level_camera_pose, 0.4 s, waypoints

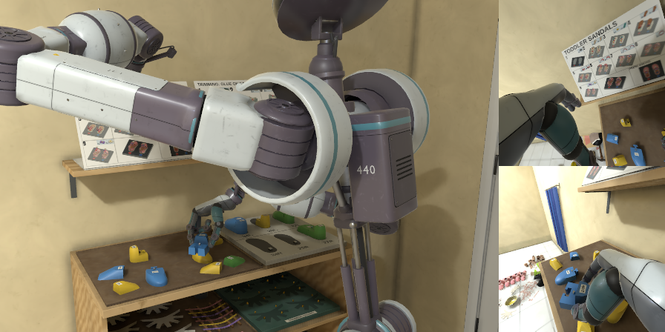R -153 576 1457, -16 83 -53, -95 1 30, 26, tips 21 25 153, 22 87 154, 9 55 79. L -348 168 1350, 0 100 0, 77 0 -64, 119, tips 22 14 152, 30 -130 154, 6 -130 154. Camera 688, 0 22 98, 100 0 0
R462644614484583447405501530026t500500500i500500500m500500500 L413542587500600500577500436119t500500500i500500500m500500500

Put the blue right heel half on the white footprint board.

R476644623458583463434500576011t502526494i504475493
